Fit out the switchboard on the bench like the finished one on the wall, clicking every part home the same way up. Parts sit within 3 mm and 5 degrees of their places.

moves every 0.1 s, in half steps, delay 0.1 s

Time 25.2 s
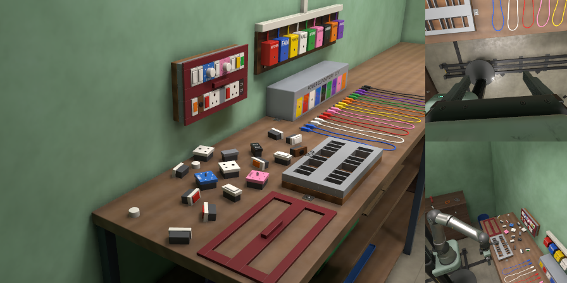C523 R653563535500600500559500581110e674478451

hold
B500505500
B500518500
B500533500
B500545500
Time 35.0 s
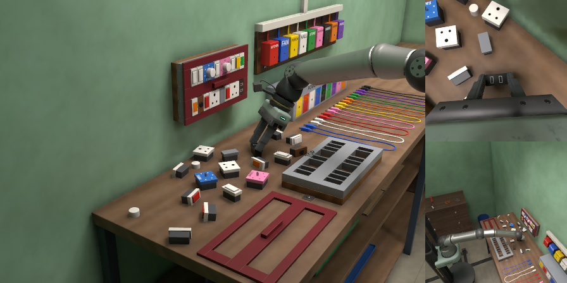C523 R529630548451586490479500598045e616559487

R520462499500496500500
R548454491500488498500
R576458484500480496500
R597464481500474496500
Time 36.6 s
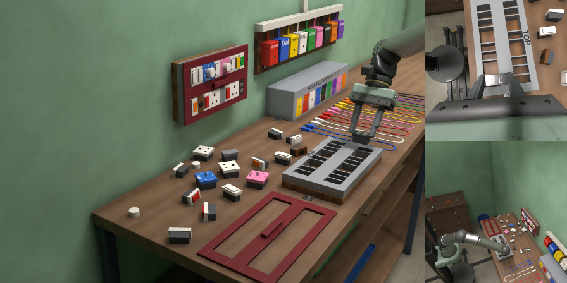C523 R601615532469587461421499561045e659525484

R506506500
hold
hold
R500506502502498500500
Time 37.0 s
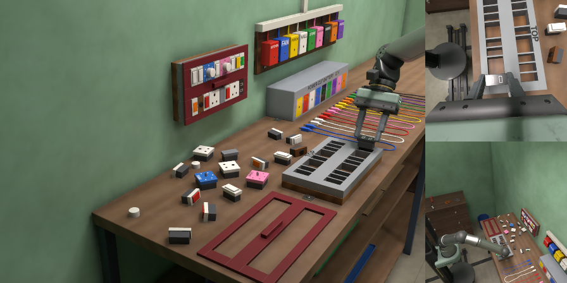C523 R603618532470586460420500560045e660526485

R500512502
R500518502
R500520502
R500514500
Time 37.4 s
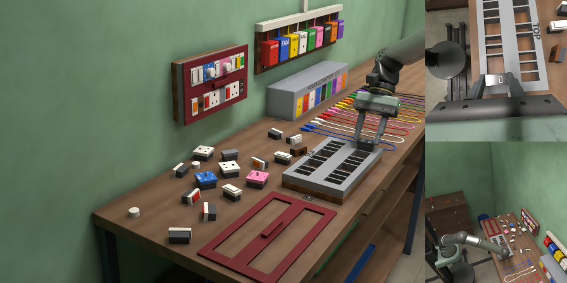C523 R603621532470587460419499559045e660527486

hold
hold
R500516500
R500526500
R500530500
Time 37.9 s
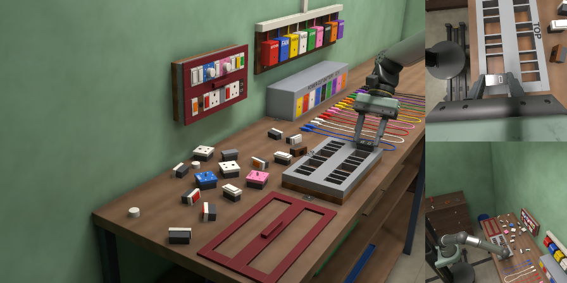C523 R603622532470587460419499559045e660528487

R500532500
R500534500
hold
R500512500
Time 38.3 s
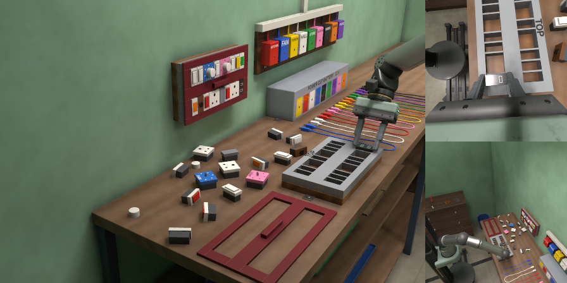C523 R603624532470586460419499559045e660529488

R500496500
R500492500
hold
hold
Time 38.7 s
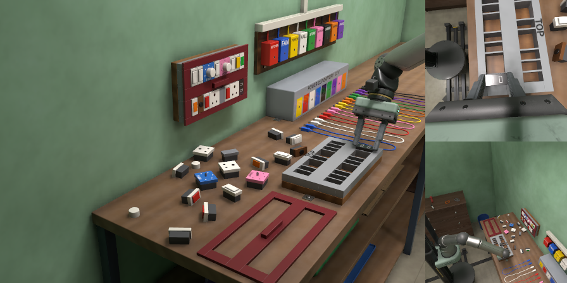C523 R603624532470586460419499559045e660529487

R500494502500500500510
R500496502
R502496500
R500496500
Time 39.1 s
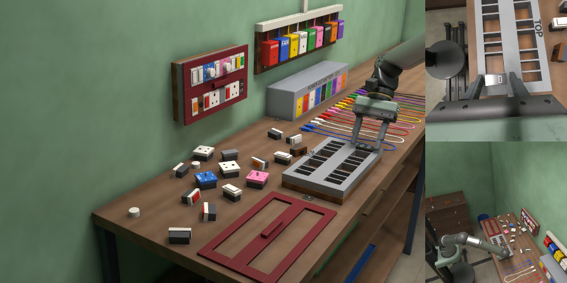C523 R603623532470587460419499559055e660528487

R498476504502500498500
R490462510506500494500
R454468509514502488500
R416482506525502481500
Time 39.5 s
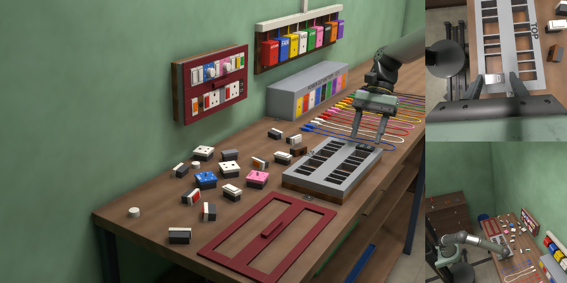C523 R602619533472588462419499559055e658526485

R394496499529502477500
R388508499529504477500
R386514499527502479500
R386514497527502481500
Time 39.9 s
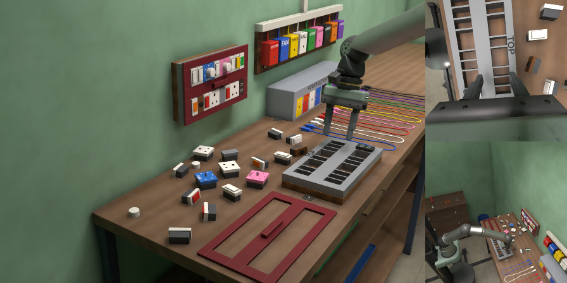C523 R581617534486597481421500561055e640524480

R390514497522502485500
R396512497516502488500
R414510500510500492500
R436506500506500496500
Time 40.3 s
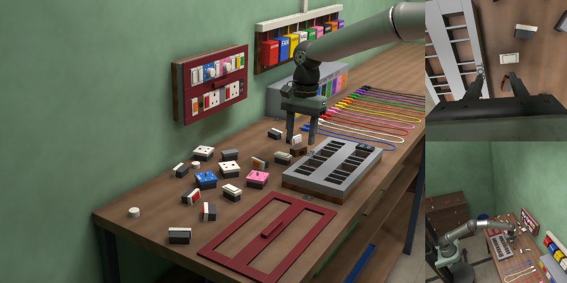C523 R556620533498600497421500562055e620533475

R466502499
R490500500
hold
hold
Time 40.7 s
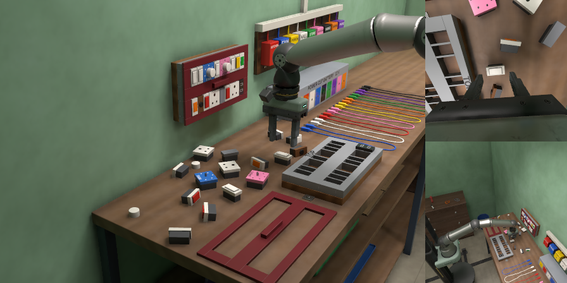C523 R547621533500600500421500562055e613539475

R500520500500498500504
R500538500
R502542500500498500500
R502534500
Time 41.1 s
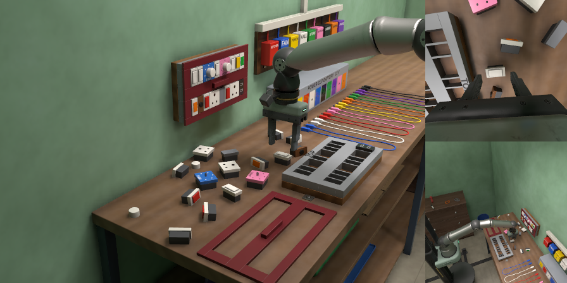C523 R547625533500600500421500561059e612541475

R500524500
R500514500
R502506500
hold
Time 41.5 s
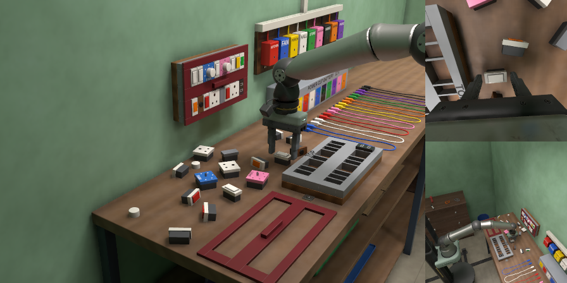C523 R547630533500600500421500561059e612543476

hold
hold
R500500500500498500460
R500500500500498500460
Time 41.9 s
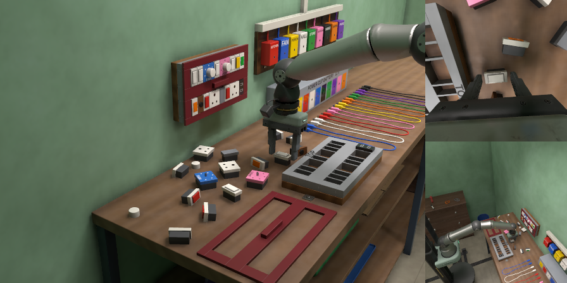C523 R548631533500600500420500561058e612543476

R500500500500500500460
R498500500500500500490
R500486498500500500490
R502462498500500500490
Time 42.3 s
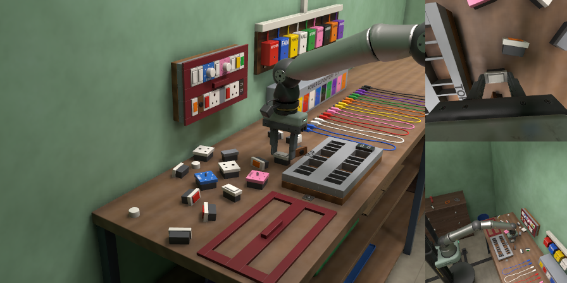C523 R548630533500600500420500560045e612543476

R522444487
R553442467
R577448452500498500500
R585464448
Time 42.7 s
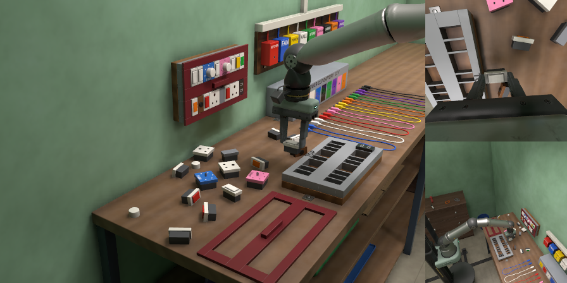C523 R556619528499600501420499560045e618532473

R573488456
R547516471
R522524487
R508512494
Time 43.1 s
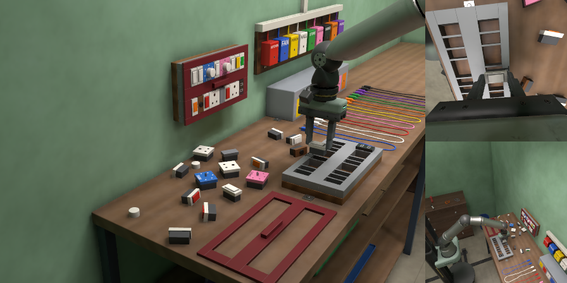C523 R569618520500600500420500559045e628517466

hold
hold
hold
R500508502502498498500
R498516502504498498500
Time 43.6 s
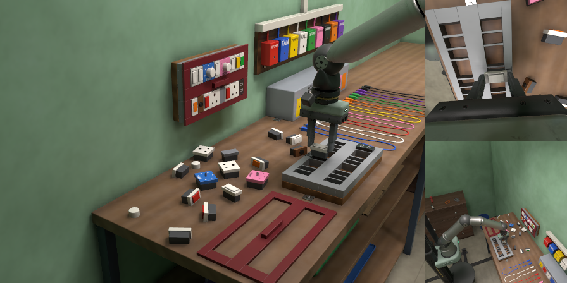C523 R570619520500600500420500559045e629517466

R498520500502500498500
R500518500
R500514500
R500508500
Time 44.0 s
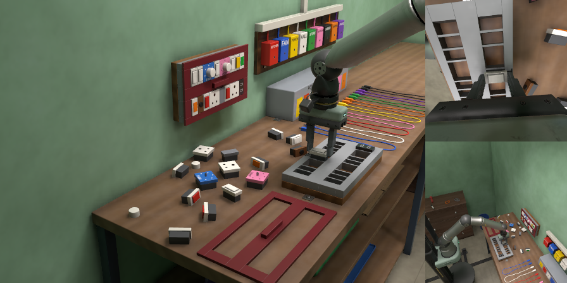C523 R569622520501600502419500559045e627518467

hold
hold
R500514500
R500524500
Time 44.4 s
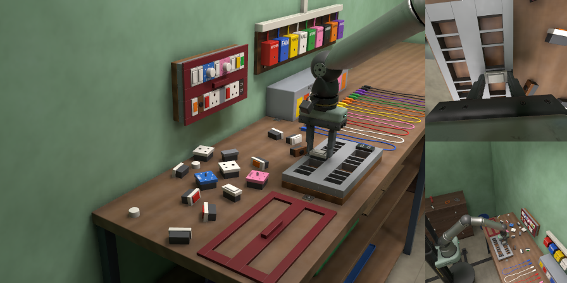C523 R569623520501600502419500559045e627519467

R500528500
R500534500
R500534500
R500530500
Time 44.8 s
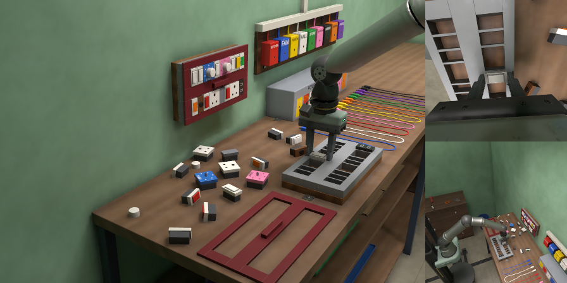C523 R569625520501600502419500559045e626520468

R500516500
R500502500
R500498500
hold
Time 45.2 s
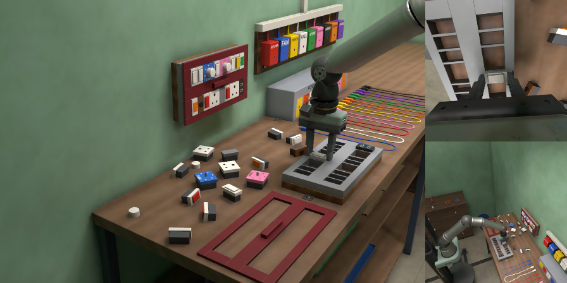C523 R570625520501600502419500559045e627519467

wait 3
R498496500
hold
hold
R498496500500500500510
R498498500
hold
R500496498
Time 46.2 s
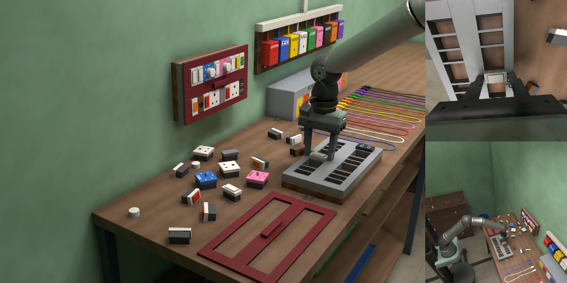C523 R569625520501600502419500559055e627519467

R494476496
R482458491500496500500
R451466479500490500500
R417484466498484500500
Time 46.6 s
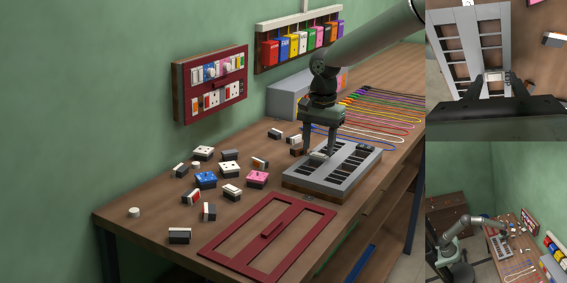C523 R567620519501600502419500558055e627518466

R397502457498480500500
R393510455498482500500
R395512455498484500500
R403512459500488502500
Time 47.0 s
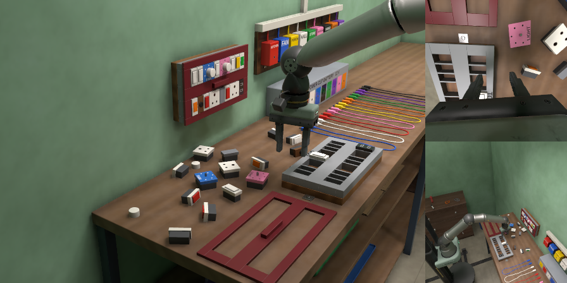C523 R546619510501600500412500547055e616525465

R419508466500492502500
R439504472
R466502485
hold
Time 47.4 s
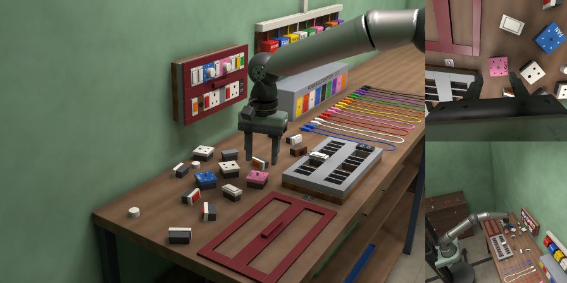C523 R528620502500600500409500541055e605534463

R500500502
R500502500500498500500
hold
R500500500
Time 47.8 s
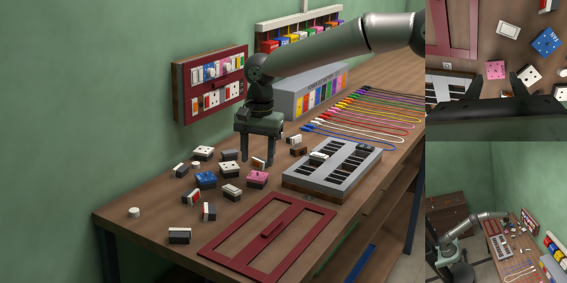C523 R527621502500600500408500540055e604535462

R500502500500500500503
R500520500
R502536500
R502540500
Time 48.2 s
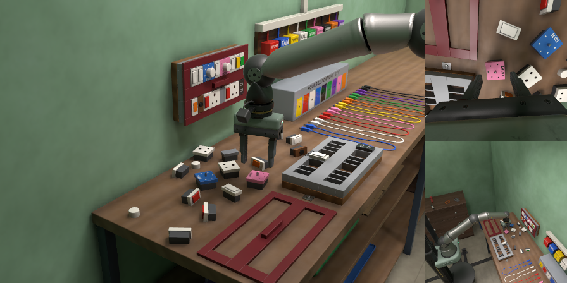C523 R527622502500600500408500540058e603536463

R502532500500500502500
R502524500
R500514500
R500508500
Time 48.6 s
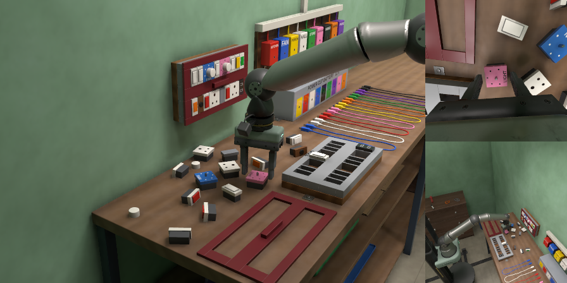C523 R527630502500600500408500540058e603538464

hold
hold
hold
R500498500500500500460
R500498500500500500460
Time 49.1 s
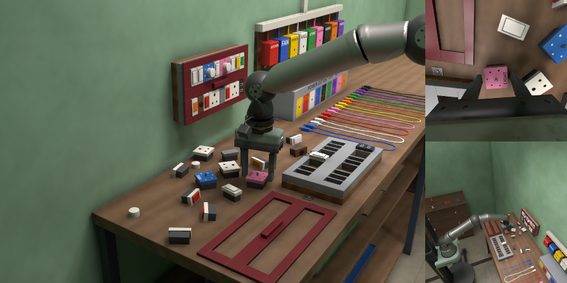C523 R527631502500600500408500540058e603538464

R500500500500500500460
R500500500500500500490
R500488500500502500490
R500466500500502500490
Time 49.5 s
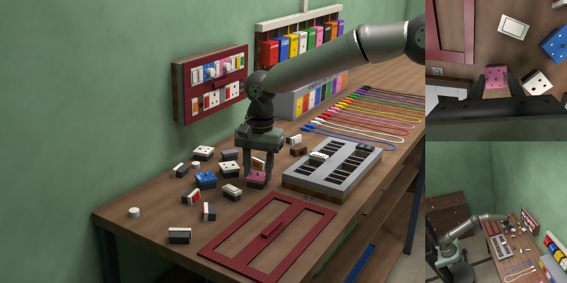C523 R527631502500600500408500540045e603538464

R508454504500516500500
R522458513500542500500
R532468517500562500500
R535476519500570498500
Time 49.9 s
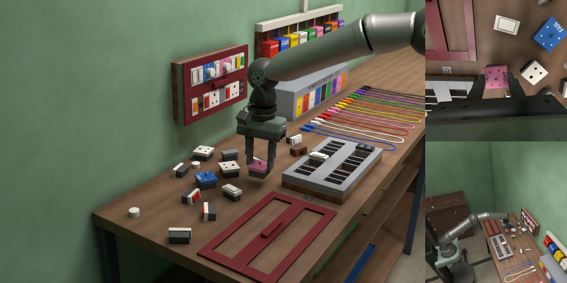C523 R529622503499600500416499554045e605533462

R535482519500570498500
R536486517500570500500
R536486517500572500500
R533488519500572500500
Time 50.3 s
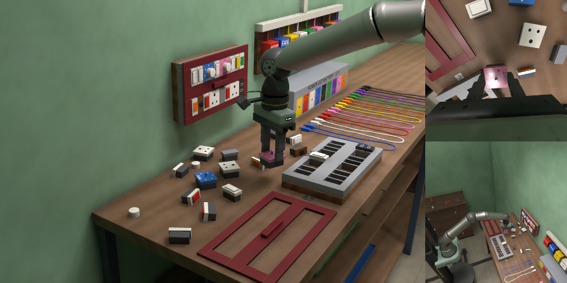C523 R537618507500600500456500590045e608528460

R533490519500572500500
R535492519500570500500
R535492519500570500500
R535492519500572500500
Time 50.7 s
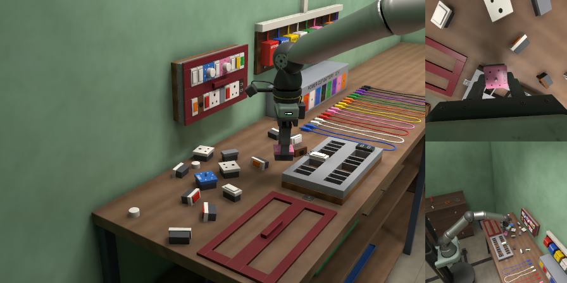C523 R545616511500600500511500599045e611524458

R535494519500572500500
R535494519500572500500
R536494517500572500500
R536496517500572500500
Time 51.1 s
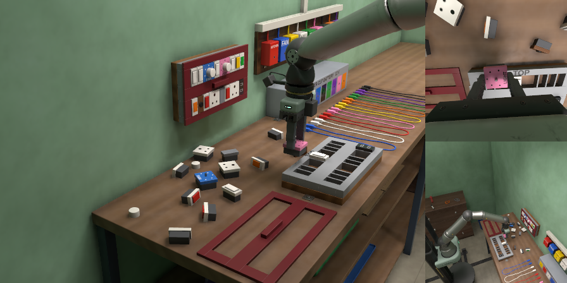C523 R553614516500600500562500578045e612521456

R535496519500570500500
R535496519500570498500
R535498519500572500500
R535500519500572500500
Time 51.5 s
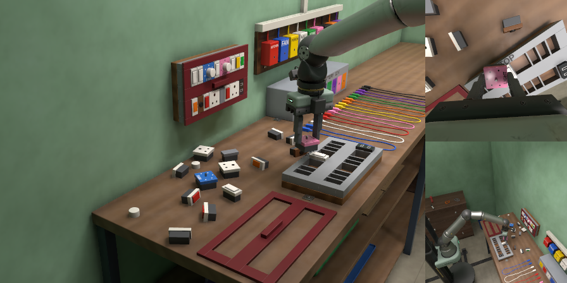C523 R561613520501600500594499534045e613519454

R535500519500572500500e494500492
R533502519500572500500
R534504517500568500500
R534508517500562500500
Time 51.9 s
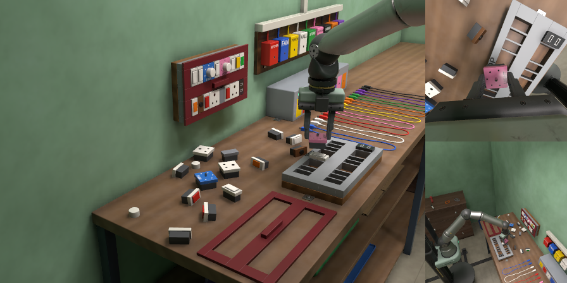C523 R569613524500600500598500478045e612519453

R526516513500550500500
R516526508500532500500
R508524504500516498500
R502512502500506500500
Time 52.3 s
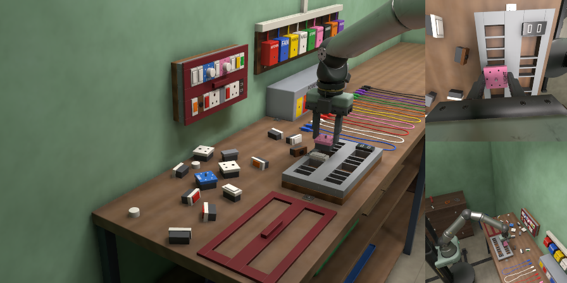C523 R575617527500600500582500443045e611520454

hold
hold
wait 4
R500502500
hold
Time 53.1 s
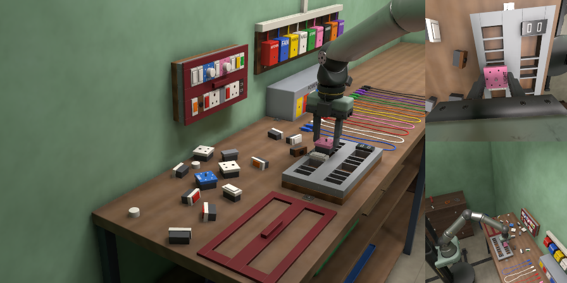C523 R575619527500600500581500441045e611521454

hold
hold
R500506500
R500512500502500498500
R500518500
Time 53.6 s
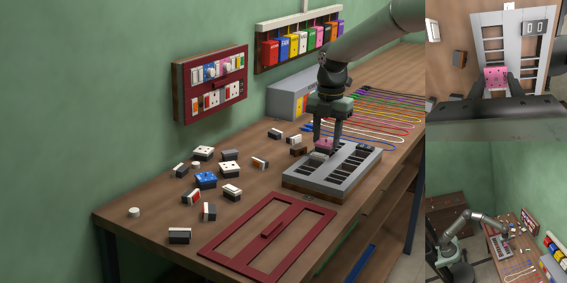C523 R575619527500600500581500441045e611521454

R500518500
R500512500
hold
hold
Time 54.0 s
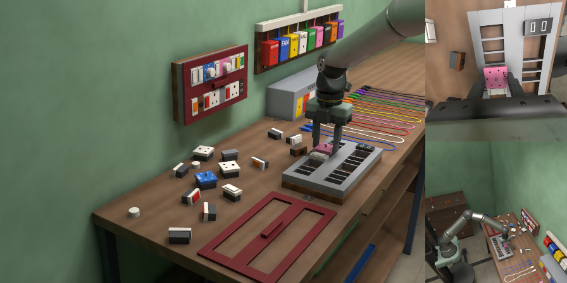C523 R575623527501600501581500441045e610522455

R500510500
R500520500
R500524500
R500524500
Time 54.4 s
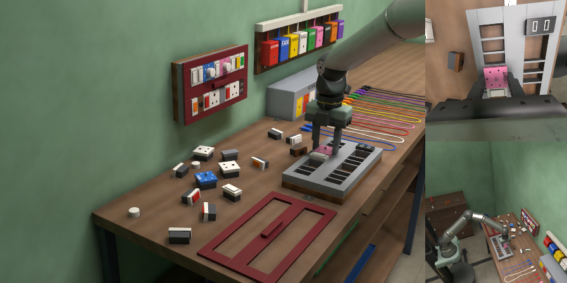C523 R575625527501600501581500441045e609523455

R500528500
hold
R500512500
R500498500
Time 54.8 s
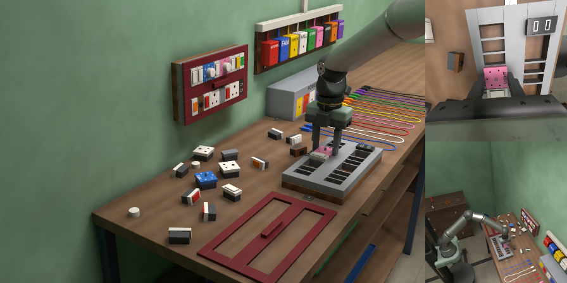C523 R575625527501600501581500441045e609523455

R500494500
hold
hold
R500496500500500500510
hold
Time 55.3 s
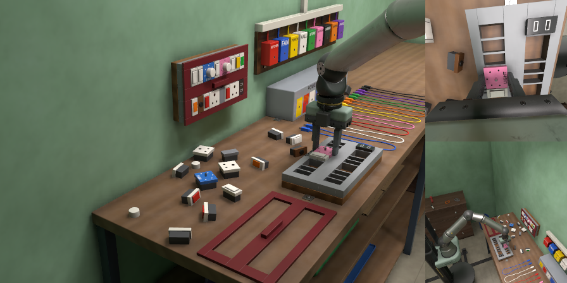C523 R575625527501600501581500441045e609523455

hold
R500496500
R500480502502494500500
R500464508504486502500
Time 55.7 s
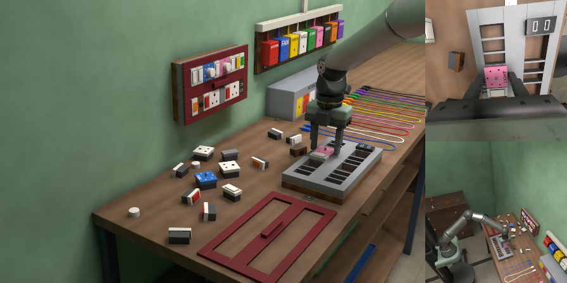C523 R575624527501600501581500441055e609522455

R495470520510468508500
R491484534518450513500
R491494542522442511500
R489500546526438509500
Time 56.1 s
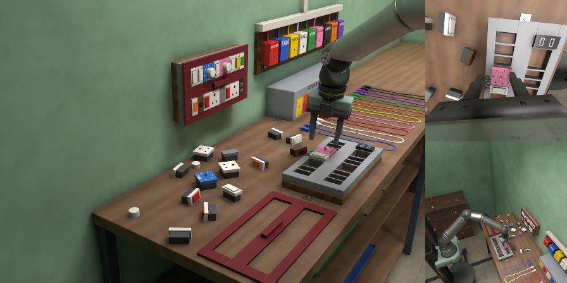C523 R574618532494599508592509463055e614519455

R489506550530436507500
R489506552532436505500
R486506554534438503500
R486508558536440501500
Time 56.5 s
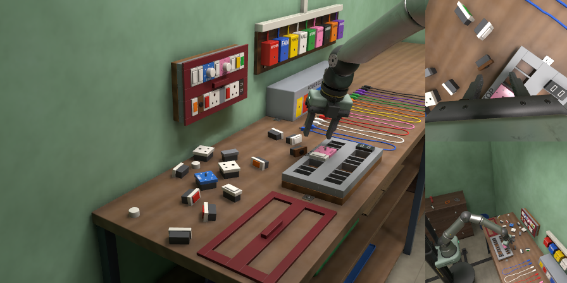C523 R571619542481595524598516513055e620518460

R486510562536442499500
R484512564534450497500
R484510562526464497500
R487506552516476496500
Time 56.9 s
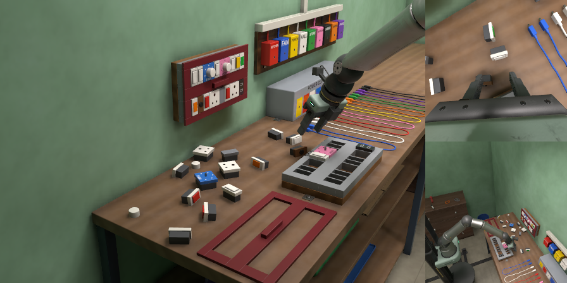C523 R568621556468587538582505557055e627521469

R495502532508488498500
hold
R500500500
hold
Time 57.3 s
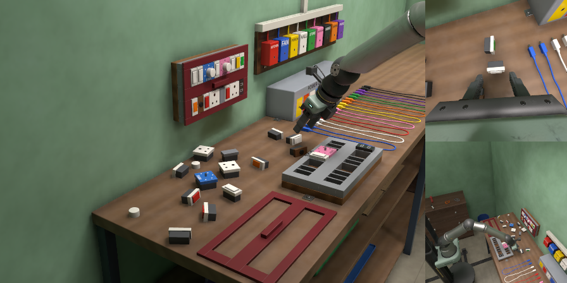C523 R566622563465585540575500566055e628525474

hold
hold
R494522506500500500503
R490544512
R488548514
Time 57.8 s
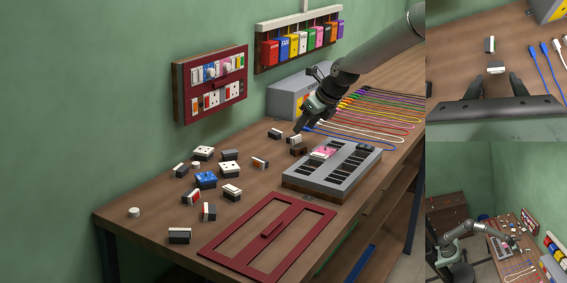C523 R566624564465585540576500566058e628527475

R490536512502502502500
R494526508
R496516506
hold
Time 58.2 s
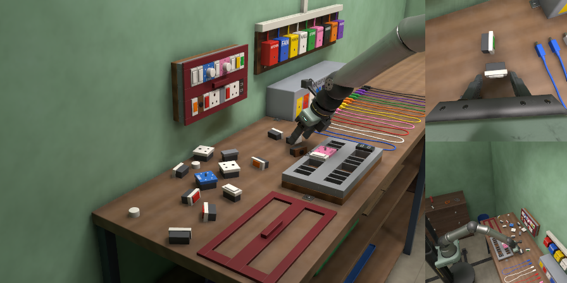C523 R564632566465584541576500565058e625533479

R500504500
hold
hold
R500498500500500500460
